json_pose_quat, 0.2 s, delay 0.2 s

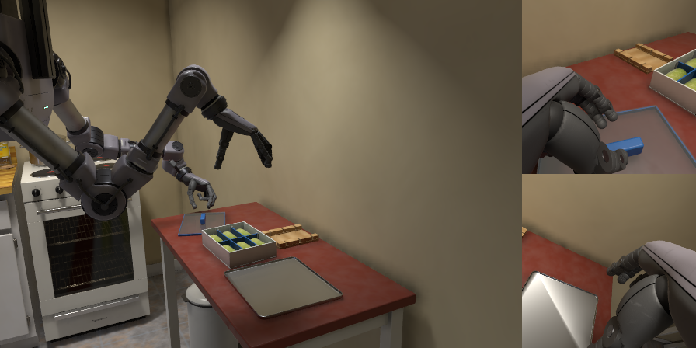R 549 -84 337, 0 -2 -100, 100 1 0, 96, tips 15 -12 123, 26 105 124, 5 106 125, -16 106 122, -40 102 103. L 464 459 72, -2 -61 -79, -100 7 -3, 35, tips 15 -22 124, 23 -72 125, 5 -72 125, -11 -40 66, -27 -38 60. Base. Camera 411 -1102 553, 17 96 -23, 98 -18 -2
{"right": {"position": [0.549, -0.084, 0.337], "rotation": [0.007, 0.704, 0.710, -0.004], "gripper": 0.096, "thumb": [0.015, -0.012, 0.123], "index": [0.026, 0.105, 0.124], "middle": [0.005, 0.106, 0.125], "ring": [-0.016, 0.106, 0.122], "little": [-0.040, 0.102, 0.103]}, "left": {"position": [0.464, 0.459, 0.072], "rotation": [0.227, 0.642, -0.696, 0.228], "gripper": 0.035, "thumb": [0.015, -0.022, 0.124], "index": [0.023, -0.072, 0.125], "middle": [0.005, -0.072, 0.125], "ring": [-0.011, -0.040, 0.066], "little": [-0.027, -0.038, 0.060]}, "base": [0.000, 0.000, 0.000]}

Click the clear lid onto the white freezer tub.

{"right": {"rotation": [0.006, 0.704, 0.710, -0.004]}, "left": {"position": [0.468, 0.452, 0.061], "rotation": [0.243, 0.623, -0.704, 0.240], "gripper": 0.036, "index": [0.023, -0.073, 0.125], "middle": [0.005, -0.073, 0.125], "ring": [-0.011, -0.040, 0.067]}}
